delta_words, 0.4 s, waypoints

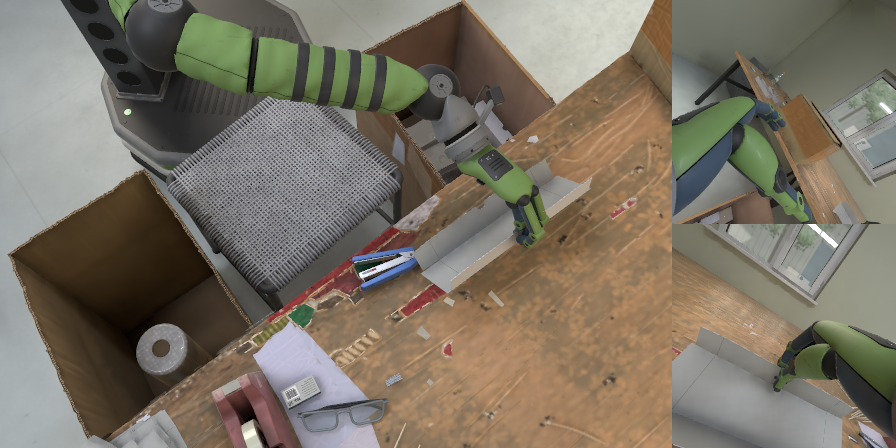R 202 934 401, 27 89 -36, 53 -45 -72, 0, tips 15 37 146, 22 50 143, 6 50 143. L 199 835 1199, 23 9 -97, -97 0 -23, 118, tips 15 27 141, 23 -110 144, 6 -110 144. Camera 1787, -7 91 41, 100 8 0

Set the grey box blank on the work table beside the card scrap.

R right 10 down 58 near 12 tipaway 2 tipleft 1t501509499i498492496m500494497 L right 0 tipaway 0
